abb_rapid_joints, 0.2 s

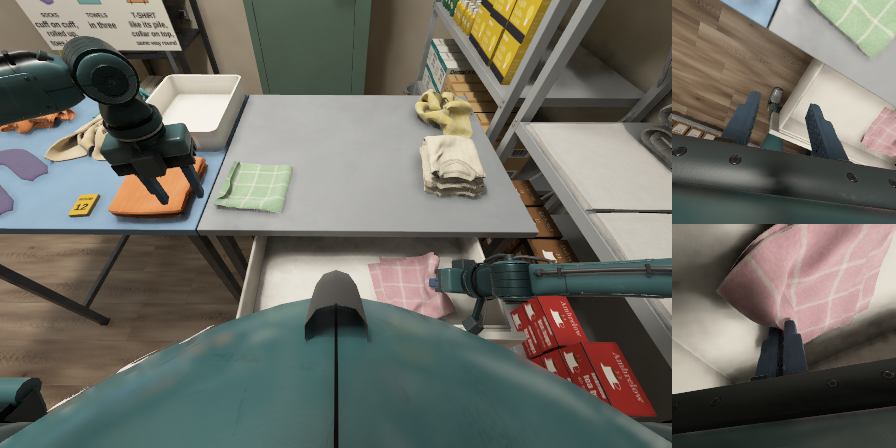R joints 69 60 -123 111 23 -29 -88, 387 -239 746, 39 26 -88, -6 96 26, 3. L joints 97 59 -99 106 92 -86 -118, 446 280 991, 0 0 -100, 26 -97 0, 50. Torso joints 428. Base. Head 0 53. Camera 104 0 1348, 61 0 -79, 0 -100 0
T_ROB_R: MoveAbsJ [69.4,60.3,-122.7,110.8,22.9,-29.0,-87.7], vmax, fine, tool0;
T_ROB_R: g_MoveTo 3.4;
T_ROB_L: MoveAbsJ [96.7,58.8,-99.2,105.9,92.5,-85.8,-118.4], vmax, fine, tool0;
T_ROB_L: g_MoveTo 50.3;
Set_torso [428.0];
Set_base [0.0,0.0,0.0];
Set_head [0.0,52.6];

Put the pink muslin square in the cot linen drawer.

T_ROB_R: MoveAbsJ [66.9,60.2,-121.2,108.6,20.9,-23.9,-86.7], vmax, fine, tool0;
T_ROB_R: g_MoveTo 4.8;
Set_base [-0.1,0.0,0.0];
